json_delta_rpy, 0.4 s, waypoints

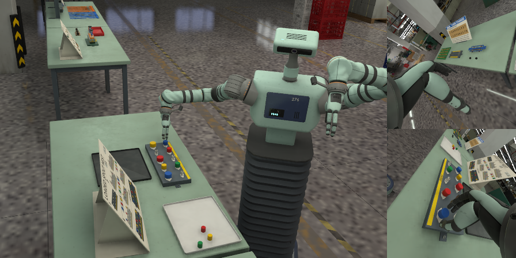R -21 -589 74, 0 -1 -100, 99 13 0, 33, tips 13 16 105, 18 62 106, 3 61 106. L 522 121 484, 0 0 -100, -100 0 0, 81, tips 13 10 103, 18 -89 104, 3 -90 105. Base. Camera 1806 -103 1056, -88 -16 -44, -20 98 4

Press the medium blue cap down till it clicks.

{"right": {"position": {"x": -6.4, "y": -0.7, "z": -16.1}, "rotation": {"roll": 0.1, "pitch": 0.0, "yaw": 0.0}, "thumb": {"thumb_x": 0.1, "thumb_y": 0.1, "thumb_z": 0.0}, "index": {"index_x": 0.0, "index_y": 0.6, "index_z": 0.0}, "middle": {"middle_x": 0.0, "middle_y": 0.3, "middle_z": 0.0}}, "left": {"position": {"x": -0.3, "y": -0.1, "z": 0.1}}, "base": {"forward": 0.1, "left": 0.1, "turn_left": 0.0}}
